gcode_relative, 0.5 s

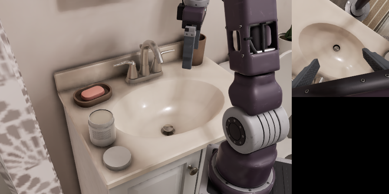R 272 -317 222, 0 0 -100, 0 100 0, 110. Camera 184 431 620, 23 -77 -60, -96 -28 0

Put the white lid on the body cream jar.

G91 G1 X16.6 Y29.7 Z-4.5 A0.0 B0.0 C12.5 S97.0
